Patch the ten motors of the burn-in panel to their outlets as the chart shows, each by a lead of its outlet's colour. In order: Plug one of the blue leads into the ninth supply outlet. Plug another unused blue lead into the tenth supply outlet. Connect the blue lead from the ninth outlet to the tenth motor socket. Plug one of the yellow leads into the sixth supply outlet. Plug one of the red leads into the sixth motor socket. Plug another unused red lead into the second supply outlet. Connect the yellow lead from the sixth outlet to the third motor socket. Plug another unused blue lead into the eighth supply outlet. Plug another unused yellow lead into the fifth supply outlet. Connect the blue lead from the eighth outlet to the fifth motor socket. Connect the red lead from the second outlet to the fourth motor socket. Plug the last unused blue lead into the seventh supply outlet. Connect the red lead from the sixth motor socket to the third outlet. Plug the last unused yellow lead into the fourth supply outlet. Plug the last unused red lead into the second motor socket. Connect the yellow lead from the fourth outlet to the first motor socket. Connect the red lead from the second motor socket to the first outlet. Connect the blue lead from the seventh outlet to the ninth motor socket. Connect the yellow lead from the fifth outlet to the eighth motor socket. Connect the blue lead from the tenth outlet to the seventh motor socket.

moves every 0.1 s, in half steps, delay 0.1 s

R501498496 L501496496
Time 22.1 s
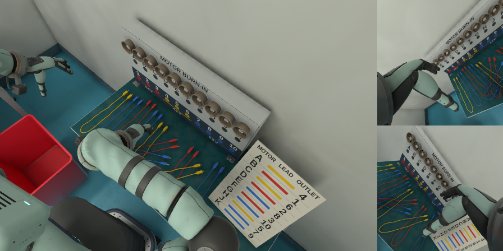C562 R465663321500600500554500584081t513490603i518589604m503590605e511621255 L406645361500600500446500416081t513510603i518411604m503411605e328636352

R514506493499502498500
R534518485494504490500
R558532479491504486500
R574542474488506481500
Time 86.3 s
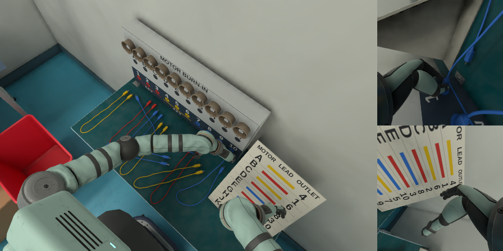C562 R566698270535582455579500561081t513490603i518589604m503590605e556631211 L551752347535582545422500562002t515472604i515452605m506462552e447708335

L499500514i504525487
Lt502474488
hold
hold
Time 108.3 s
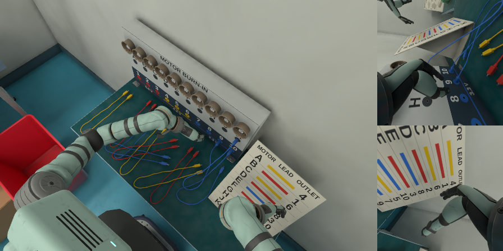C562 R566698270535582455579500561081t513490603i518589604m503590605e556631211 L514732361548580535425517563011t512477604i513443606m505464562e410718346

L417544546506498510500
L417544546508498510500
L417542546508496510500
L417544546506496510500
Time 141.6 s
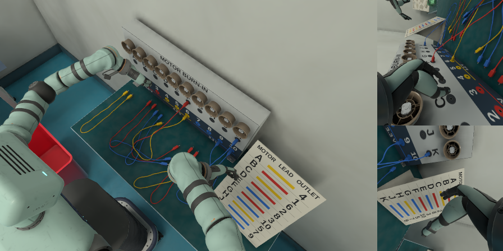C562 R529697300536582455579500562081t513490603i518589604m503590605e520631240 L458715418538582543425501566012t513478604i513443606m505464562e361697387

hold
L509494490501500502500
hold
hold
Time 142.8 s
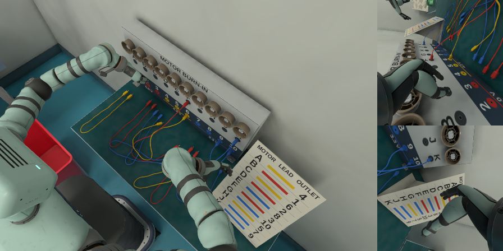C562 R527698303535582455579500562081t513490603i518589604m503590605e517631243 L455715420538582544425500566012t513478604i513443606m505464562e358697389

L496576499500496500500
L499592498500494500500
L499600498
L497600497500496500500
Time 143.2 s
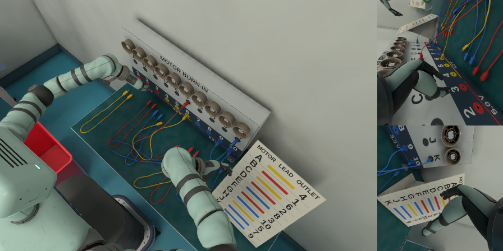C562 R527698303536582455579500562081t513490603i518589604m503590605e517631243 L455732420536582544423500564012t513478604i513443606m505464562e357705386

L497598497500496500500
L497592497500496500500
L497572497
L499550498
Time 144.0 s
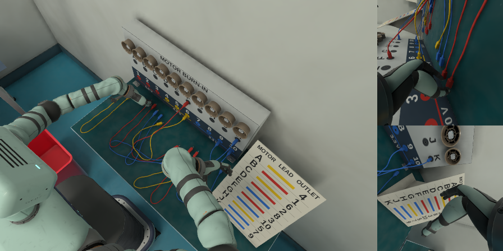C562 R527698303536582455579500562081t513490603i518589604m503590605e517631243 L454762420535582545421500561012t513478604i513443606m505464562e360719378

hold
hold
L498496501
hold
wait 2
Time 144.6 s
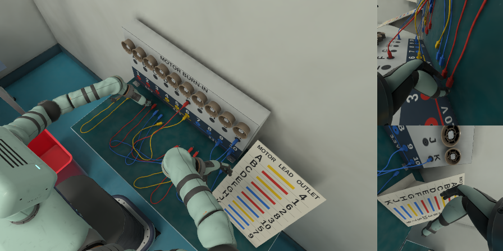C562 R527698303536582455579500562081t513490603i518589604m503590605e517631243 L454762420535582545421500561012t513478604i513443606m505464562e360718378

L500504498
L500514498502498500500
L500516498
L501512496500498498500
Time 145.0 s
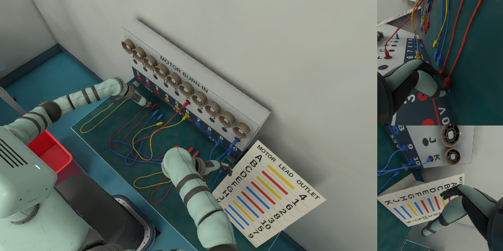C562 R527698303536582455579500562081t513490603i518589604m503590605e517631243 L454764420534582546421499561012t513478604i513443606m505464562e361719377

L499506498
L499502498
hold
hold
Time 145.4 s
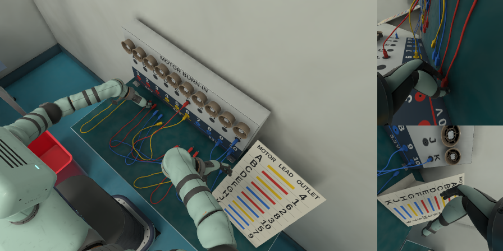C562 R527698303536582455579500562081t513490603i518589604m503590605e517631243 L454766420535582546420500560012t513478604i513444605m505464562e361720376

Li499500500
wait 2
L498496500t500495500i500506500
L498494500
Lt500495500i501506500
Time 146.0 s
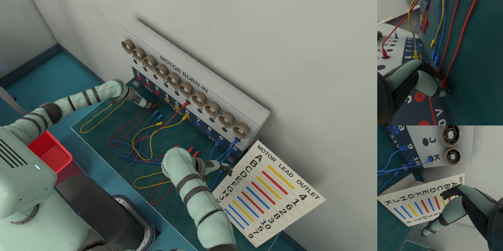C562 R527698303536582455579500562081t513490603i518589604m503590605e517631243 L454766420535582546420500560011t513477604i512445606m505464562e361720376

Lt500496500i501506500
Lt500496500i501506500
Lt500498499i500504498
Lt501492497i502509496m500500499
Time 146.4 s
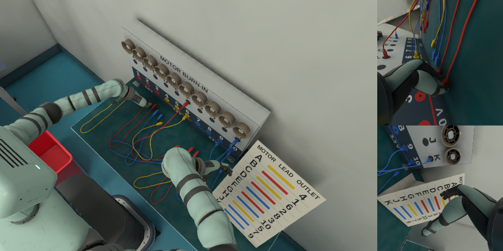C562 R527698303536582455579500562081t513490603i518589604m503590605e517631243 L454765420535582546420500560003t513473605i513450606m505464562e361720377

Lt501485495i502514494m500500497
Lt502483494i503515494
L500492498t502481493i503517493m500500497
L500472498t502479492i503520491m500500497
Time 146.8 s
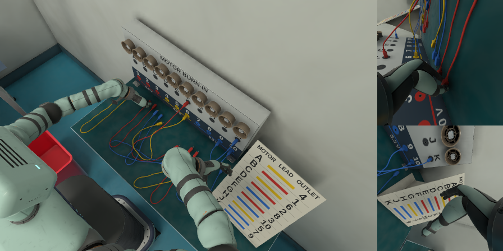C562 R527698303536582455579500562081t513490603i518589604m503590605e517631243 L454765420535582546420500560002t513472604i514452605m505464560e361720377

L499446498i502521490
L498422500t504479491i502522489m500500497
L493410504500502500500
L474422523500506500500
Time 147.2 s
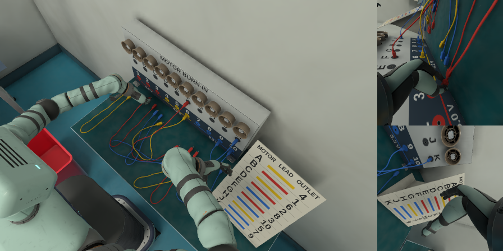C562 R527698303536582455579500562081t513490603i518589604m503590605e517631243 L454755420535582546420500560001t511471604i515452605m505463557e359716380

L457448541500510500500i504521490m500500498
L461492544500510500500
L474530539500508500500
L495536532m500499499
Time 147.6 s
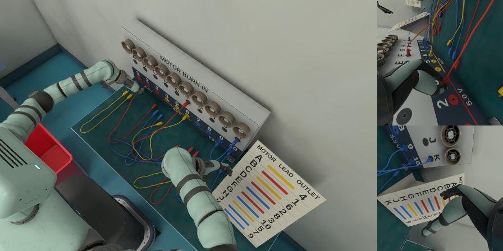C562 R527698303536582455579500562081t513490603i518589604m503590605e517631243 L447745428537582544424500565001t513471604i513452605m505463554e356710383

L513526524
L512512511
L504502501
hold
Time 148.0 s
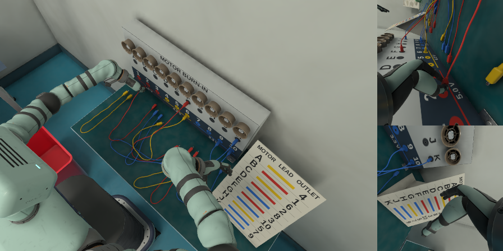C562 R527698303536582455579500562081t513490603i518589604m503590605e517631243 L448752434538582543425500566002t513471604i513452605m505462553e362711383

hold
hold
hold
L501498502500498500500
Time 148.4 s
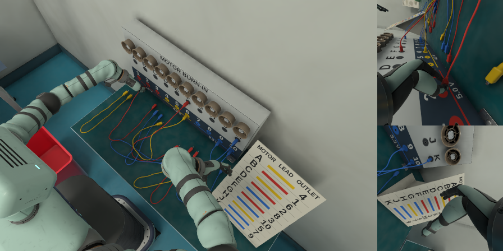C562 R527698303536582455579500562081t513490603i518589604m503590605e517631243 L448752434538582544425500566002t513471604i513452605m505462553e362711383

L505498505
L505498505500498500500
L505498505
L505496503
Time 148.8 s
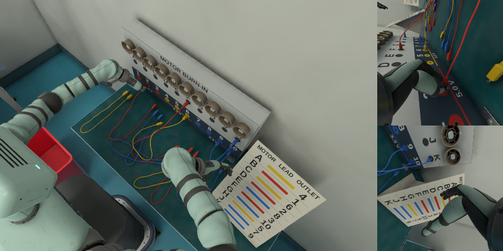C562 R527698303536582455579500562081t513490603i518589604m503590605e517631243 L449752435537582544424500565002t513471604i513452605m505462553e364711383

L505494503
hold
hold
L500498502
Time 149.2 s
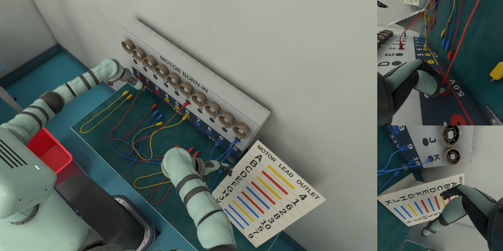C562 R527698303536582455579500562081t513490603i518589604m503590605e517631243 L450752436537582544424500565001t514471604i513452605m505462553e366710383

hold
Lt502476489i505524488m500500499
L499498504t502474488i505526486
L500500508
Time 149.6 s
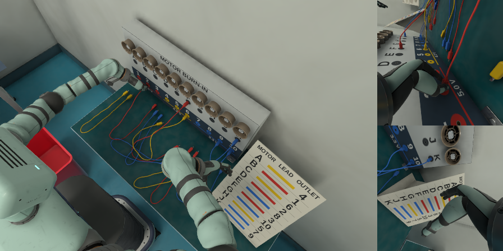C562 R527698303536582455579500562081t513490603i518589604m503590605e517631243 L450752436537582544424500565001t515471604i513452605m505462553e366710383

L500500510t502473487i505527485
L502498511i505527485
hold
L503498507500498500500
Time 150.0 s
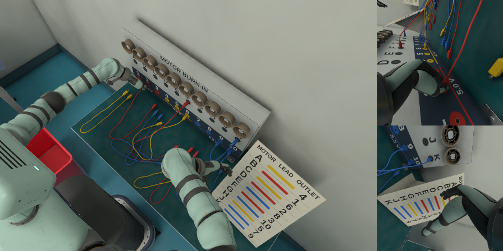C562 R527698302536582455579500562081t513490603i518589604m503590605e517631243 L450752437537582544424500565001t514471604i514452605m505462552e367710383

hold
hold
L503496505
L504496507
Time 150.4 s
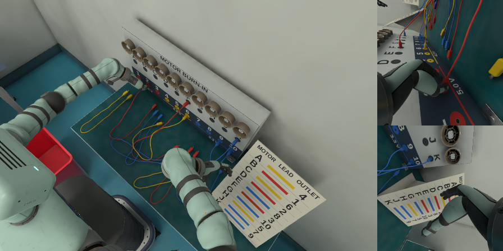C562 R527698302536582455579500562081t513490603i518589604m503590605e517631243 L450752437537582544424500565001t514471604i514452605m505462552e368710383

L506498510
L508498510
L507498512
L505496512
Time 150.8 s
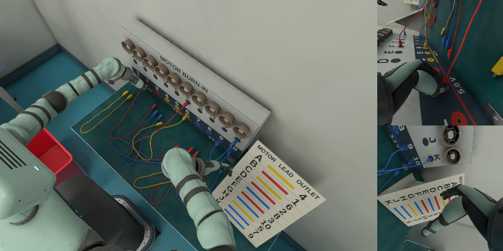C562 R527698303536582455579500562081t513490603i518589604m503590605e517631243 L452752438537582543424500565001t515471604i514452605m505462552e369709383

L505498512
L504498509
L498498501
L493498494
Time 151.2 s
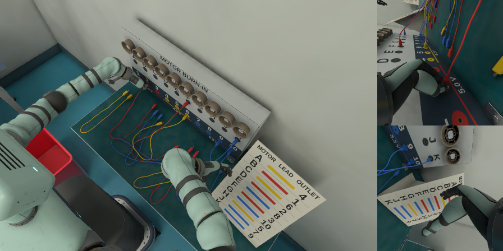C562 R527698302536582455579500562081t513490603i518589604m503590605e517631244 L452752438537582544424500565001t516471604i514452605m505462552e370709384

L493496494
hold
hold
Lt502480492i504521490
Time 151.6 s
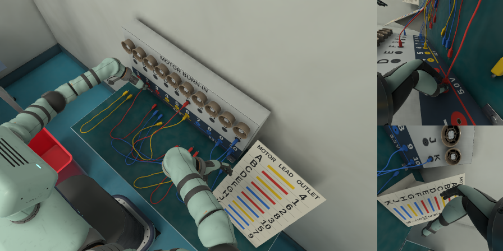C562 R527698303535582455579500562081t513490603i518589604m503590605e517631243 L451752437537582544424500565001t514471604i513452605m505462552e367710383

Lt501493498i501508498
Lt500501500i500499500
Lt500501500
L499496498t500502499i500499499
Lt500502500i500499500
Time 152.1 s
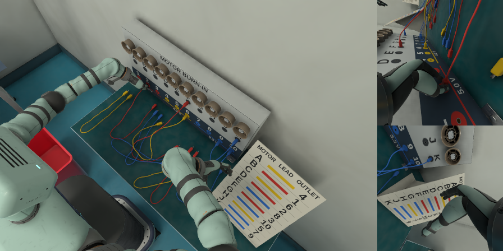C562 R527698303536582455579500562081t513490603i518589604m503590605e517631243 L451752437537582544424500565004t513472604i513449606m505462552e367710383

Lt500505500i500495499m500500501
Li500494500m500500502
Li500496500m500500505
Lm500500505
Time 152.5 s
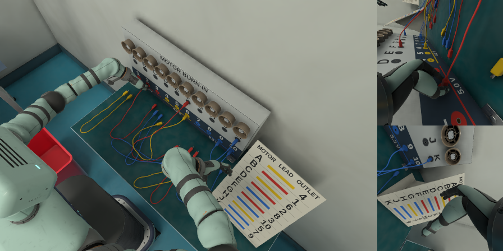C562 R527698303536582455579500562081t513490603i518589604m503590605e517631243 L451752437537582544424500565010t513476604i513445605m505462553e367710383

L497494495t500501501m500500505
L491480488m500499503
L485466476500502500500m500500502
L484468455500506500500m500500502
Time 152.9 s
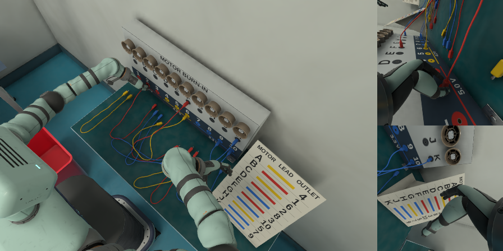C562 R527698303535582455579500562081t513490603i518589604m503590605e517631243 L450750436537582544424500564013t513478605i513443605m505463559e365710383

L491478434500512500500
L515496421498522500500
L541510415498530500500m500500501
L551514413498532500500
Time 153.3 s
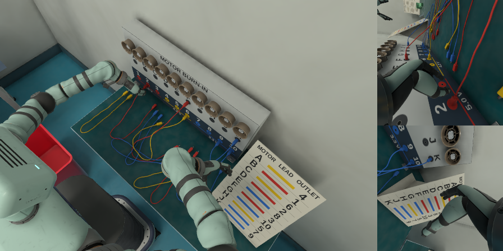C562 R526698303536582455579500562081t513490603i518589604m503590605e517631243 L449747423541582541430499571013t513478605i513443605m505463561e357711383

L551514415500532500500
L549512415500532500500m500501501
L547514415498532500500
L543524422498530500500
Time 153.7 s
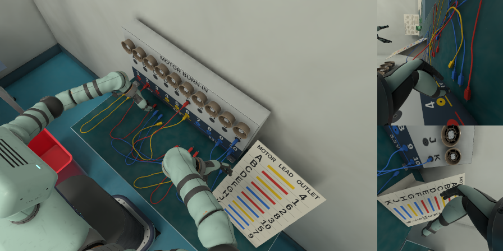C562 R527698303535582455579500562081t513490603i518589604m503590605e517631243 L461750404549582530449499586013t513478605i513443605m505463562e365715380

L538534437500524500500
L521540462500514500500
L505540487
L497526497
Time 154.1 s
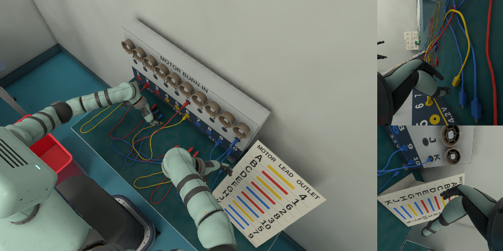C562 R527698303535582455579500562081t513490603i518589604m503590605e517631243 L469758391553582520465500594012t513478605i513443605m505464562e373719376

L496506499
hold
hold
L500504500
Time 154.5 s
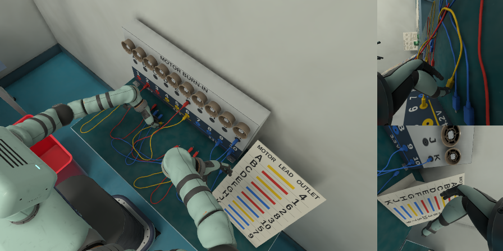C562 R527698303536582455579500562081t513490603i518589604m503590605e517631243 L469762390554582520465500594012t513478605i513443605m505464562e373720375

L500514500500502498500
L499516498
L499512498
L498506500
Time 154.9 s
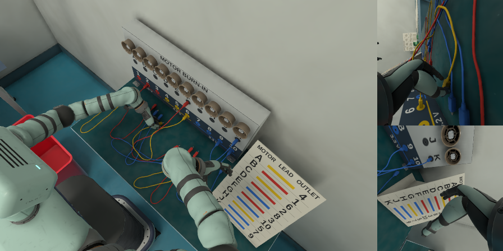C562 R527698303535582455579500562081t513490603i518589604m503590605e517631243 L469765390554582519466500594012t513478605i513443605m505464562e374721374

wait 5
L498498500
Lt500500499
hold
Li499501500
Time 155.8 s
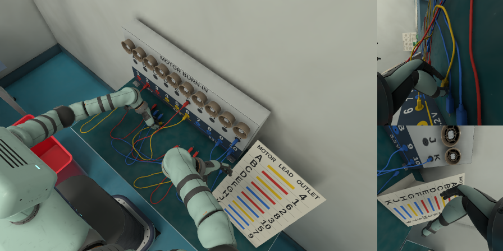C562 R527698303535582455579500562081t513490603i518589604m503590605e517631243 L469766390554582519466500594012t513478605i513443605m505464562e374722374

L499498498
Lt500500501
hold
Lt500497501i501506500
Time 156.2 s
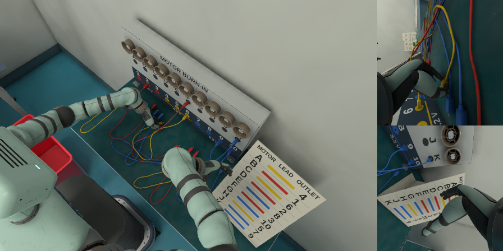C562 R527698303535582455579500562081t513490603i518589604m503590605e517631243 L469766390554582519466500594012t513478604i512444605m505464562e374722374

L498496500t500495500
Lt501494500i501506500
Lt500494500i500506500
Lt500495500i501506500
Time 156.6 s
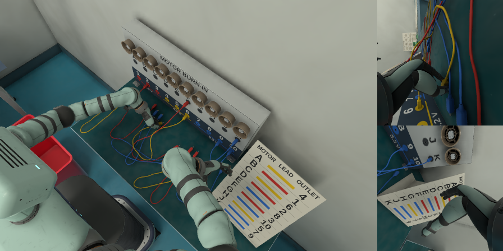C562 R527698303535582455579500562081t513490603i518589604m503590605e517631243 L469766390554582519466500594005t513474605i513449606m505464562e374722374

Lt500497499i500504499
Lt501491497i502510496m500500499
Lt502485494i503515493m500500497
Lt501490497i502509497
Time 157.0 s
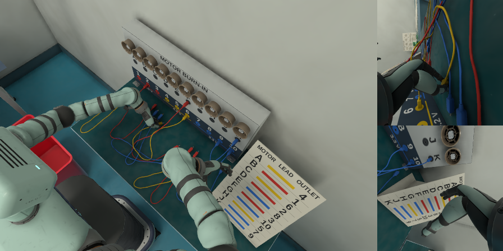C562 R527698303536582455579500562081t513490603i518589604m503590605e517631243 L469766390554582519466500594003t513472605i513451606m505464562e374722374

L499484498t501490497i501509497m500500497
L499458498m500500497
L491432502500498500500i501511496
L479412509500494500500t501489496m500500497
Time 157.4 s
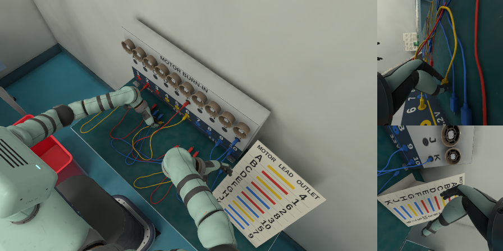C562 R527698303535582455579500562081t513490603i518589604m503590605e517631243 L469762390554582520466500594002t513472605i513451606m506463558e373721375

L466404515500488500500t502486495i503514494
L454404520500482500500t502484494i503516493m500500497
L447408524500480500500t502482493i503518492
L445410526498480500500t503480492i503519491
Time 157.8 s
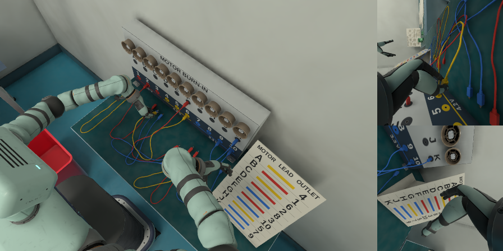C562 R527698303535582455579500562081t513490603i518589604m503590605e517631243 L462742394552582525457499590001t513471604i514451605m506463555e363713381

L446412528496480499500t503478491i503522490m500499499
L449412531497478497500m500499499
L460422538493476494500i504521490
L477438546488476491500
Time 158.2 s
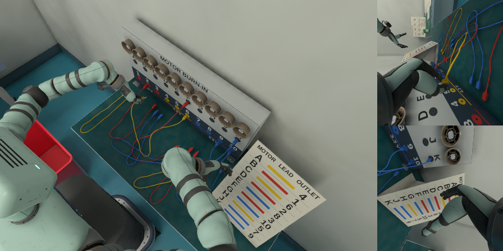C562 R527698303535582455579500562081t513490603i518589604m503590605e517631243 L450723401548582532443501582001t513471604i513452605m506463553e351703386

L498464551485478486500t503481492i504519491
L521492550481482483500t502487496i502513495m500500499
L534512547482484481500t502486495i502514494
L540522547484486482500t502484494i503516493
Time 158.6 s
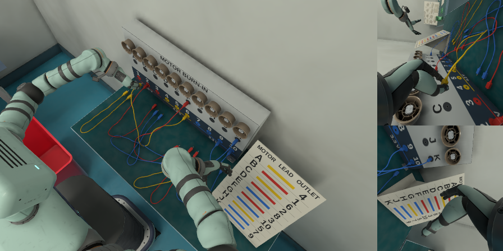C562 R527698303536582455579500562081t513490603i518589604m503590605e517631243 L450715412550581530431516571002t513471604i513451605m506462553e350702387

L539526542487490485500t503481493i504519492
L535524535494494490500t503479492i504521491
L523518524499496496500t503478491i504522490
L510506509
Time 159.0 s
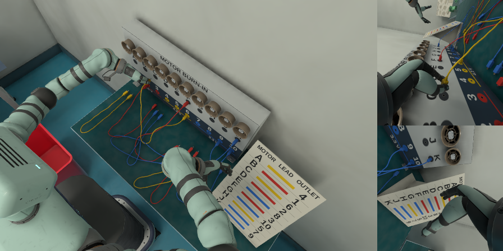C562 R527698303536582455579500562081t513490603i518589604m503590605e517631243 L459721421557578526429531563001t513471604i513451605m506462552e361707385

L502500500t502481492i503520491
Lt502488496i502513495
Lt501491497i500510496
Lt502491497
